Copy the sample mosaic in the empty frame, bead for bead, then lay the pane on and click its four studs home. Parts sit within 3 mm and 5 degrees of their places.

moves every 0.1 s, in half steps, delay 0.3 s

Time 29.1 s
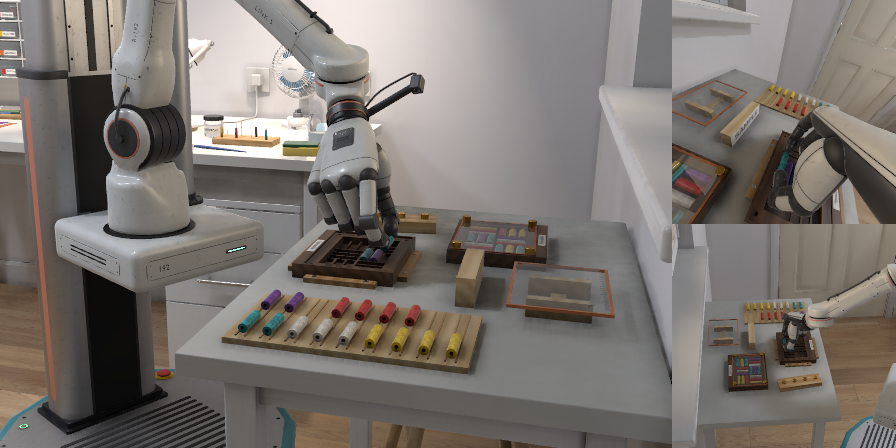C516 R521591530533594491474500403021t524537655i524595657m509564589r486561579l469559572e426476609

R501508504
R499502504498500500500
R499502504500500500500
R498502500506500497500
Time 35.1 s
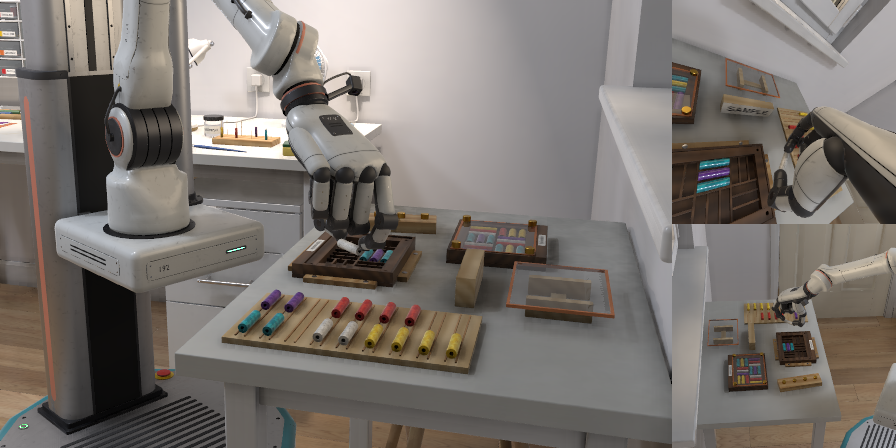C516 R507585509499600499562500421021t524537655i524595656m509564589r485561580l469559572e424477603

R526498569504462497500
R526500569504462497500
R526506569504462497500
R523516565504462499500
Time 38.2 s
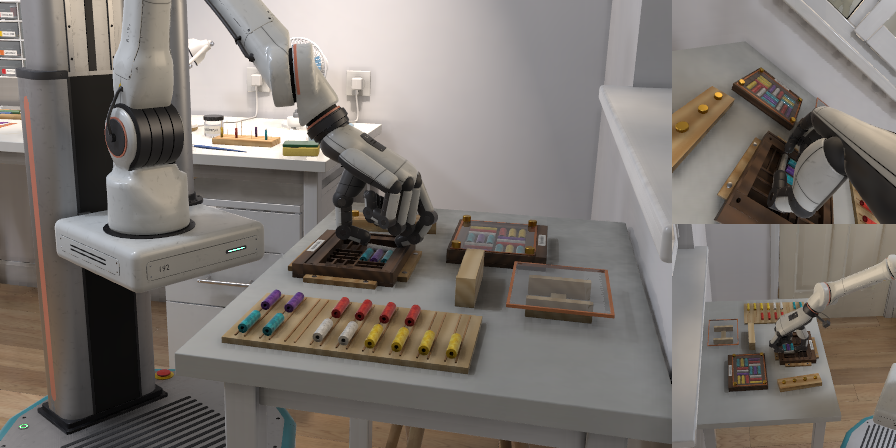C516 R519595540500600500597500475022t524536655i524595656m509562594r486559584l469558576e424476605

R489466463500534500500m500499508r500500503l500500504
R485474452500538500500m500500507r500500503l500500504
R484482446498538500500m500500505r500500503l500500502
R484490444498538502500t500501500r500500503l501500502
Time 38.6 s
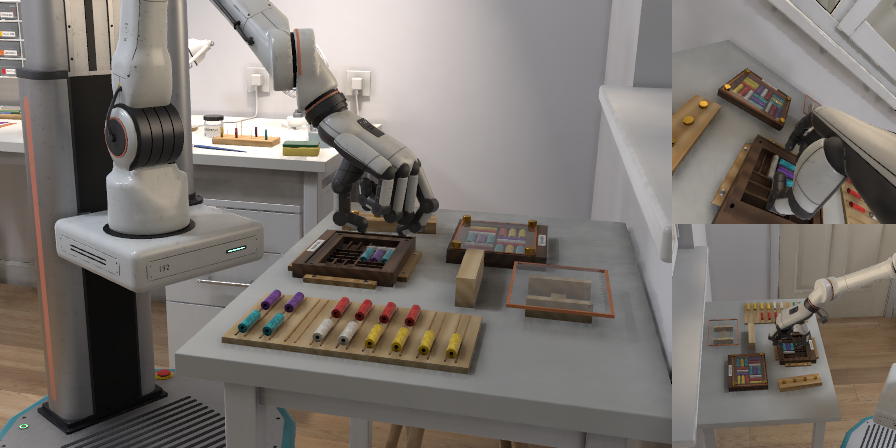C516 R518589536500600501592500461026t524533655i524599656m509562599r486559587l469557578e421476607

R484494444498538502500r500500503l501500502
R482496442498538502500
R482498442498538502500r500499502l500499501
R484498442496540501500l500499501
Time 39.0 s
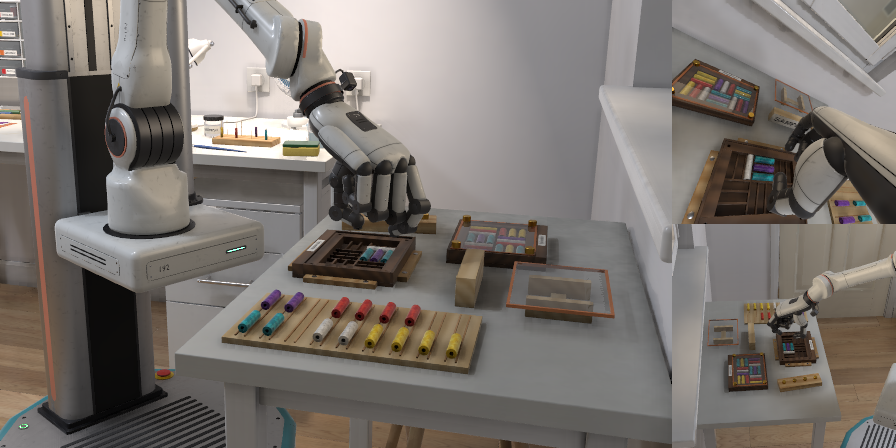C516 R515586525500600501577501436026t523533655i524599656m509561605r486559590l469557582e421476607

R482500444496538501500r500499502l501499501
R482500442496538503500l501499501
R482498442496538503500
R482498442498540502500
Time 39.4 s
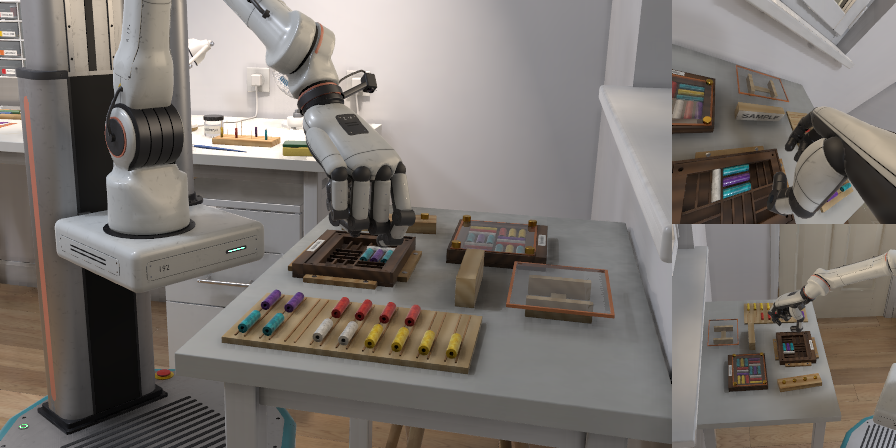C516 R512586512501600501555501416025t523534655i524599656m509561605r486558593l469556584e424476604

R482500442498540502500
R484502444496538503500
R484502446496538503500
R484506446498538502500
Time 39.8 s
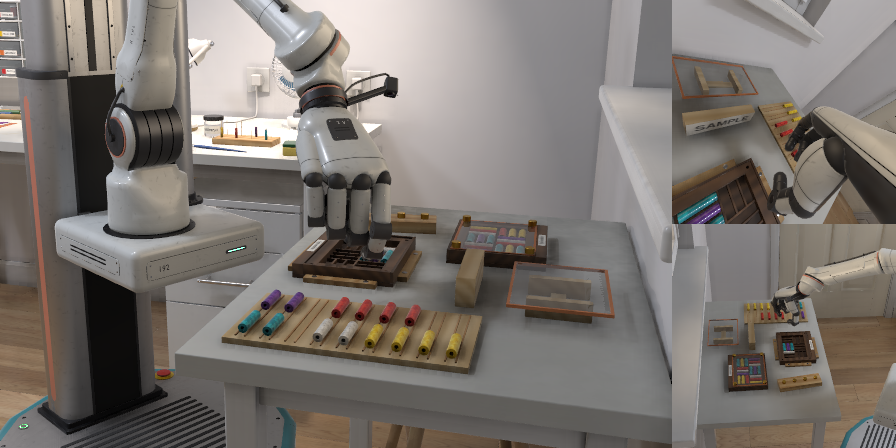C516 R509586499501600502528501404025t523534655i524599656m509561605r486557594l470555585e429478599

R482514446498538502500
R483524450498538502500
R486532460498536502500
R492538475498526502500
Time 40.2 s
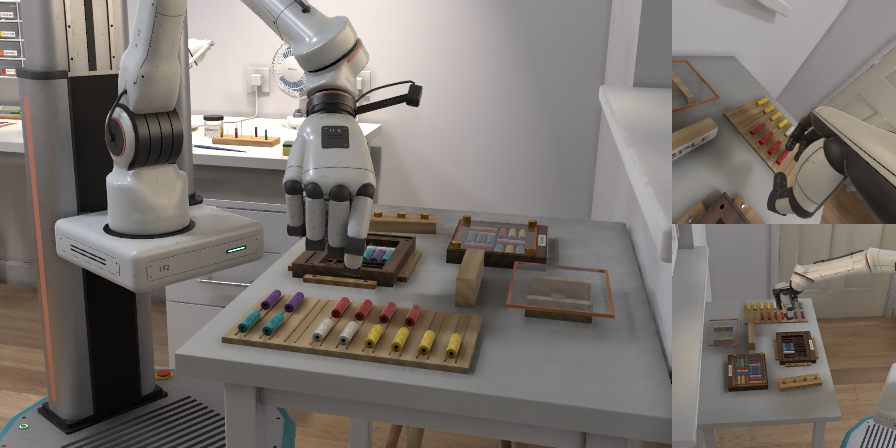C516 R505587487501600501499501400025t523534655i524599656m509561605r486557594l470555585e435481591

R497536490498516500500
R498522500498508500500
hold
R498498500
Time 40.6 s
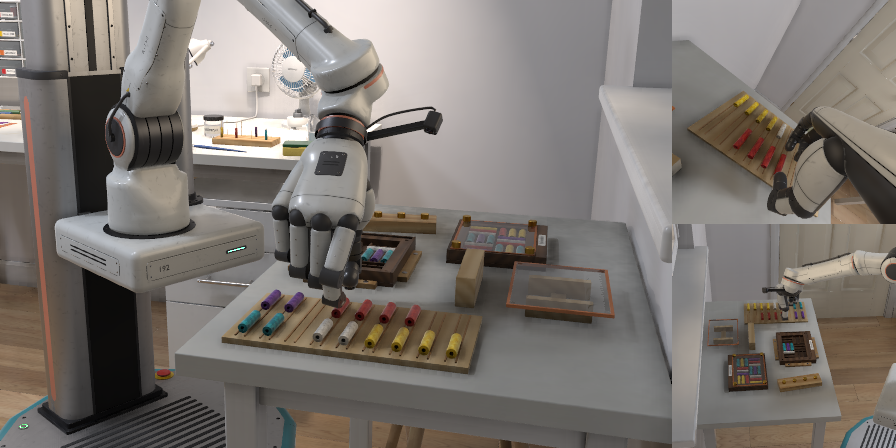C516 R504594479500600501476501403025t523534655i524599656m509561605r486557594l470555585e443486583

hold
Rt500504500i500498500
R498500500500502500500t501506500i501495501
R498500498
Rt501503500i501495500
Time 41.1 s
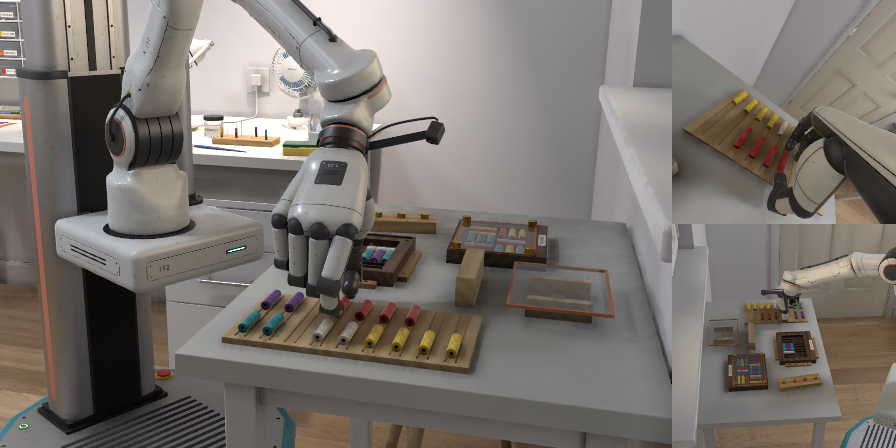C516 R503596479500600500474500403025t523534655i524599656m509561605r486557594l470555585e444487582

Rt500499499i500499499
Rt500502498i500497498m500500498r500500497l500501498
Rt500504498i500496498m500499495r500500496l501501496
R498498502r500500496
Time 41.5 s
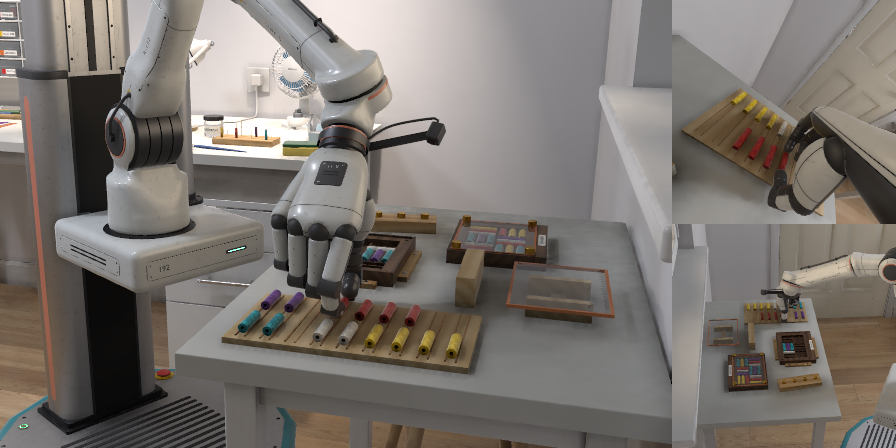C516 R503596479500600500473500404019t524538655i524595657m509561605r486557594l470555585e444487581

R498494502t500506498i501494498m500500495r500500496l501501496
R498480502500496500500m500500495r500500496l501501497
R501464506500488500500r500501496l501501497
R503458522500476500500t500504499i500496499m500500496r500501496l500501497
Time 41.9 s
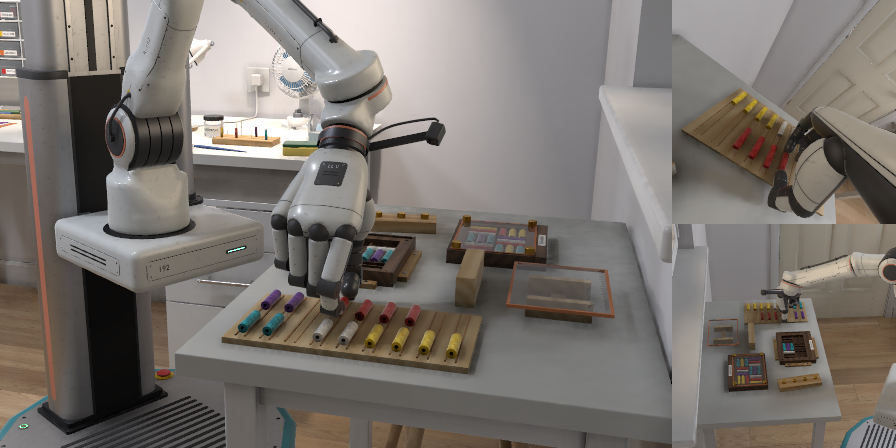C516 R503596479500600500473500404019t524537654i524595656m509561600r486557590l470556581e444487581

R507462537500468500500i500497499m500501496r500501496l500501497
R511470551500462500500l500501497
R514480557500462500500t500505499i501496499m500502498r499501497
R514490559502462498500i501495498m500502498l500501498
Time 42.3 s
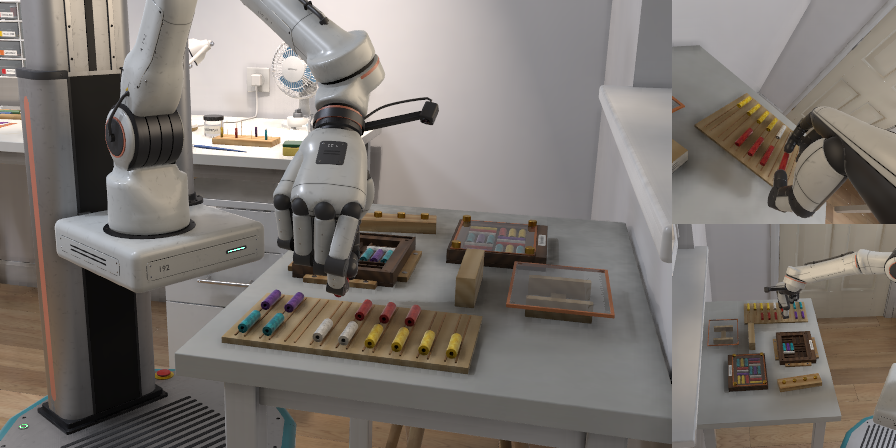C516 R504589482500600500486500401019t524537655i524595656m509561595r486558585l470558576e441485585

R514494559502462498500t500506498i501494498m500501497r499502498
R514496559502462500500m500501498r500502498
R515496561502462500500t500507498i501493498l500500499
R515498561502462498500
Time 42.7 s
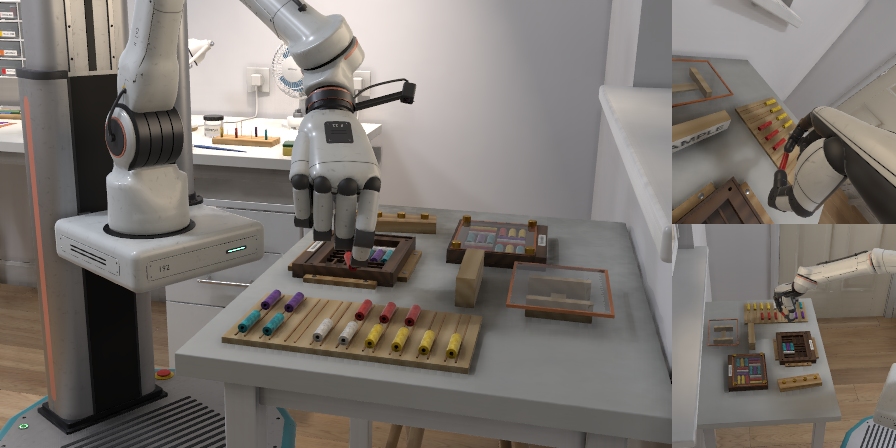C516 R507586495499600500516500401020t524537655i524595657m509563591r486559581l469559574e433480594

R515500561502462498500
R515500561504462497500
R515500561504462497500
R514498559502462500500
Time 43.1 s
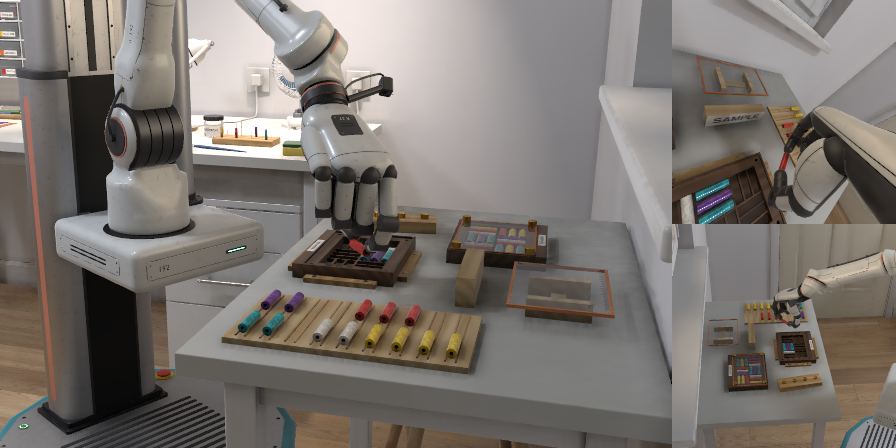C516 R510585508499600499543499410021t524537655i524595657m509564590r486561580l469559573e427477602

R517498560502462500500
R517498560504462497500
R517500560504462497500
R517500560504462497500
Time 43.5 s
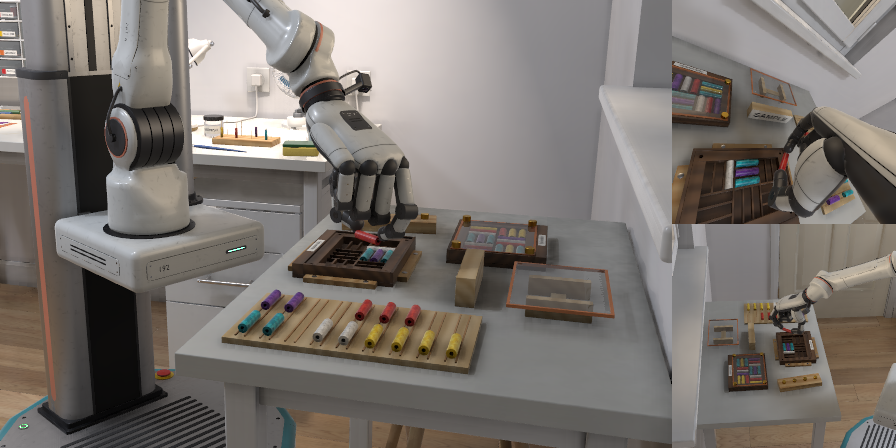C516 R514585521499600498568500426021t524537655i524595657m509564590r486561580l469559573e422476607

R517502560504462499500
R517508560504462499500
R514516555504464497500
R509524537504470497500
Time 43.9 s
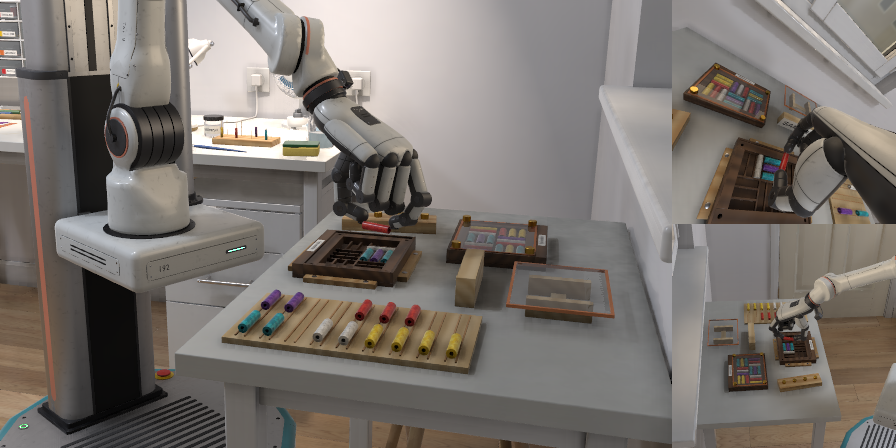C516 R517585534499600498586500449021t524537655i524595657m509564590r486561580l469559573e419476610

R505528520504480497500
R501518506
R498506502504498499500
Rt500506498i501494498m500500499
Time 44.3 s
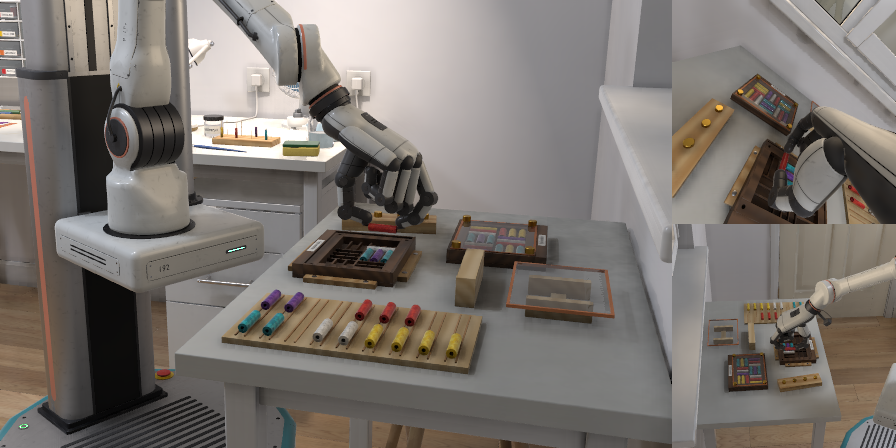C516 R520589543499600498596500471021t524537655i524595657m509564590r486561580l469559573e419476610

Rt500504499i500496499
R500500498t500503499i500497499m500499502r500500501l501499502
R498510498m500499504r500499503
R498518498m500499504l501499503
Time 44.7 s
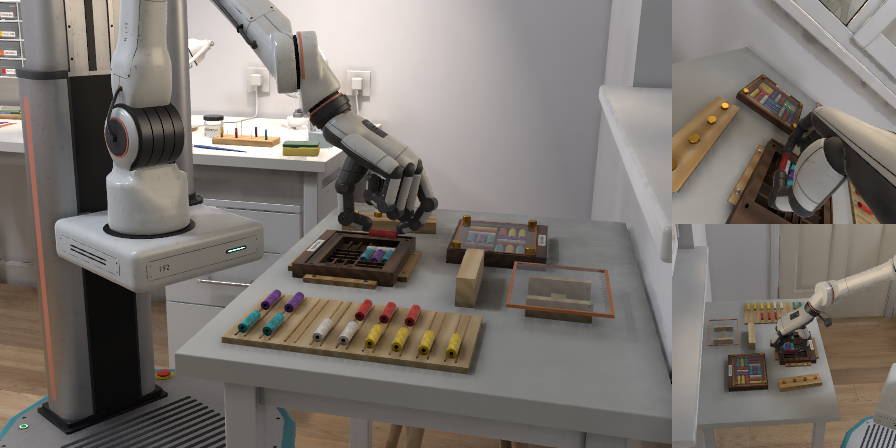C516 R520591544499600500596501474021t524537655i524595657m509564589r486561580l469559573e421476608

R502514498m500500503r500499502l501499502
R504506499
R502506500
R500506500
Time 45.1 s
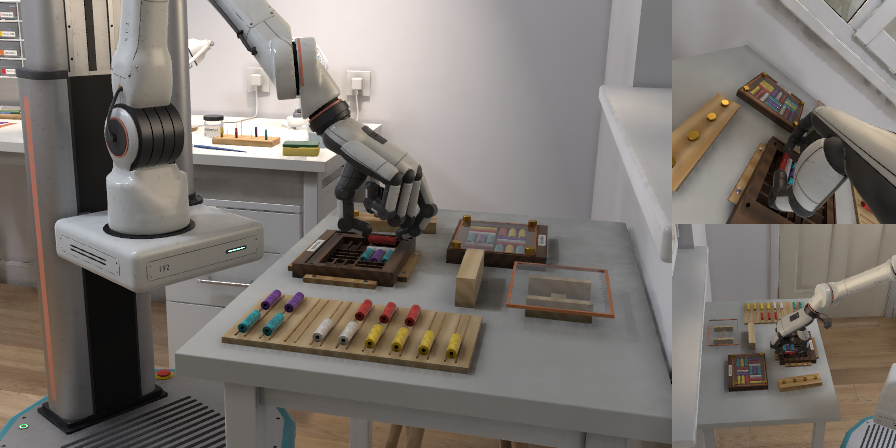C516 R520594543499600500596501473020t524537655i524595657m509563593r486560583l469558575e422476607

hold
R498500500
hold
hold
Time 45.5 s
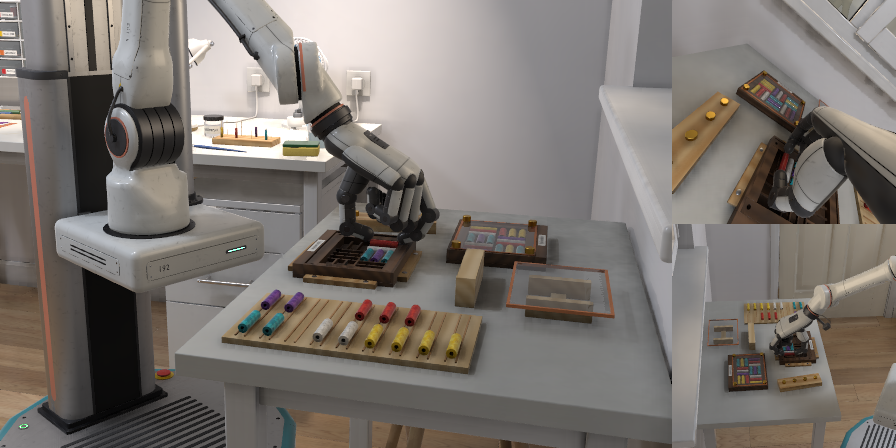C516 R521595543500600500596501474020t524537655i524594657m509563594r486559583l470557576e423476606

Rt500502499i500499499
R500500500t500499500i500499500
R500498500i500501500
R498494500500502500500t500498500i500502500
R498482498500508500500t500497500i500504500
R495468493500514500500i499505500m500499505r500499503l500499502
R487464478500524500500m500499507l500500504
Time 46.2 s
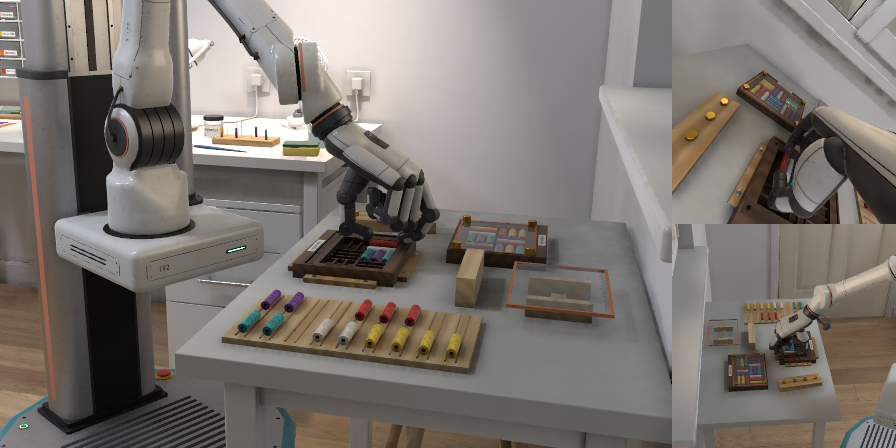C516 R521595543500600500596501473021t524536655i524595657m509563594r486559583l470557576e423476606

R477466463500534500500m500499508l500500505
R471474452498538500500m500500506r500500503l500500504
R470484446498538502500
R470492446498538502500m500500502r500500503l500500502
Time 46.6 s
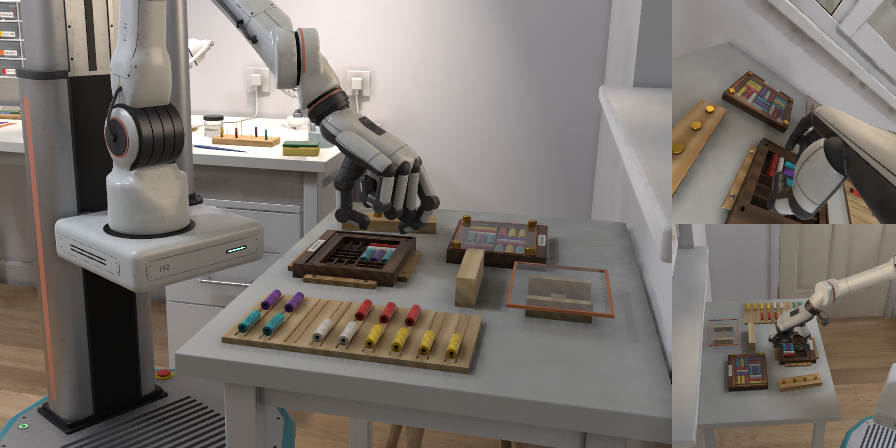C516 R519589540500600501591500459026t524533655i523600657m509562600r486558586l469557579e420476609

R468496444498538502500r500500503l501500502
R468500444498538502500
R468500444498538502500r500500503l501499501
R468500444498538502500
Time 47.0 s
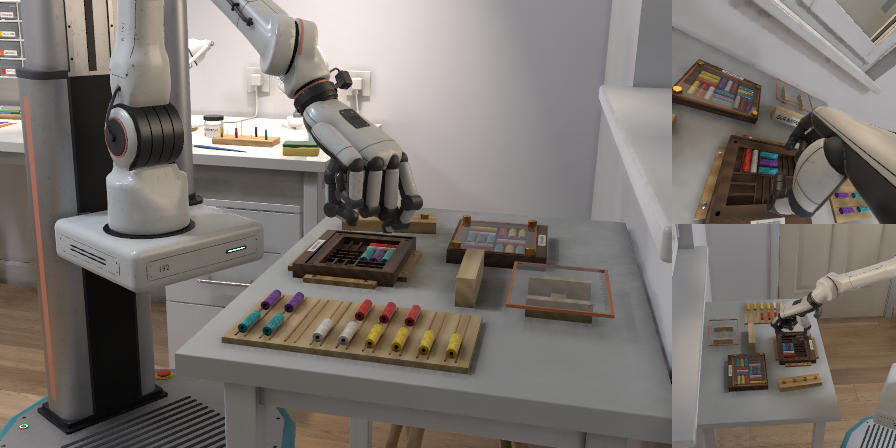C516 R513586528500600501576500435027t524533655i523600657m509562605r486558589l469557582e418475611

R468500444496538503500r500499502l500499501
R468500444496538503500
R468498444498538502500
R468500444498538502500l501500500
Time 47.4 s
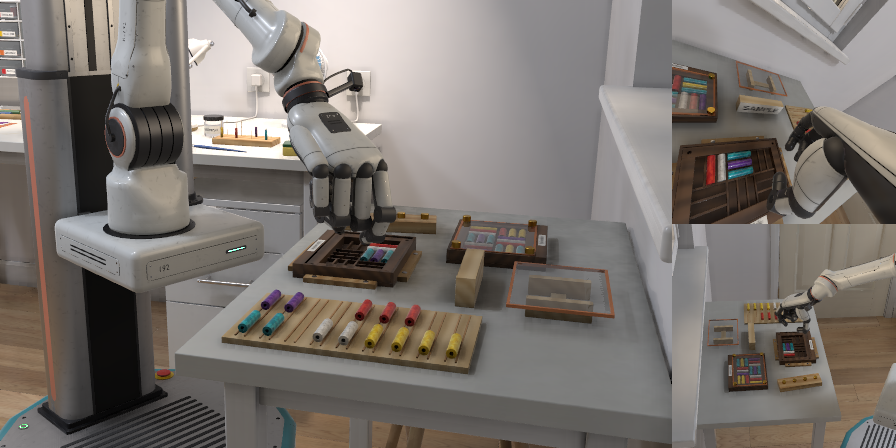C516 R506586516501600502554501416026t524533655i523600657m509562605r486558593l470556584e420476608

R468500444498538502500
R468502444498540502500
R468504444498540502500
R468508446496538503500
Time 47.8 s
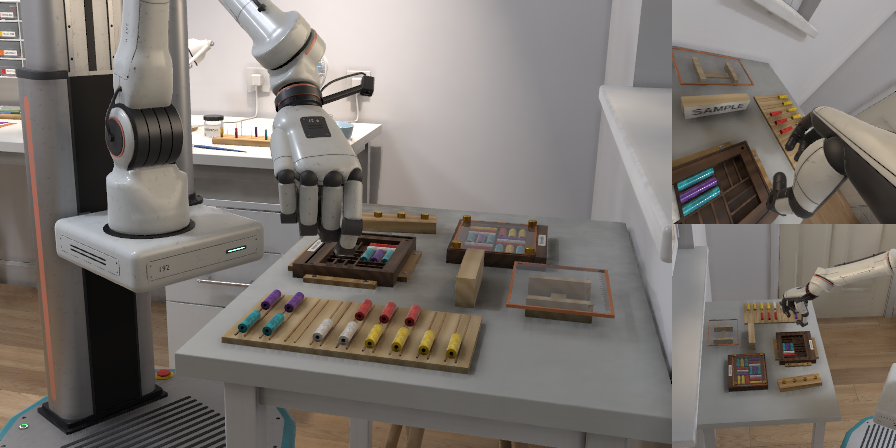C516 R500586504501600501527501404026t524533655i523600657m509562605r486557593l470556585e423476604

R468512448498538502500
R471522452498538502500
R476534457498536502500
R486538476498526502500
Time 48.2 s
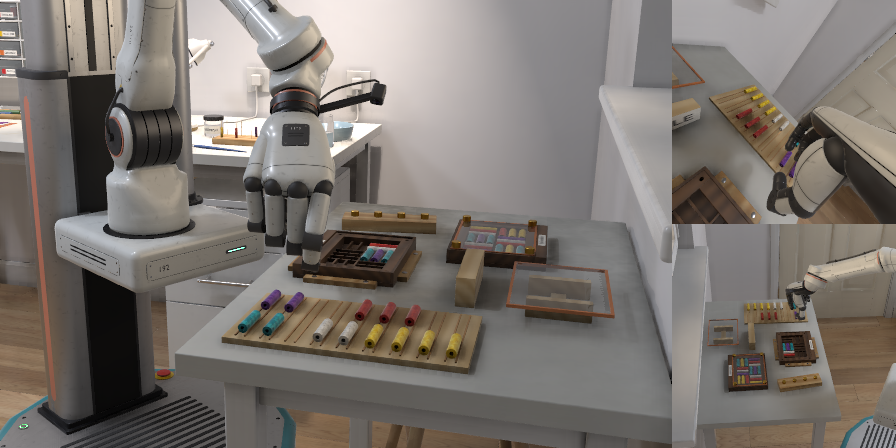C516 R493587491501600501498501400026t524533655i523600657m509562605r486557593l470556584e428478597

R493536491498516502500
R496522499498508502500
R498508502
hold
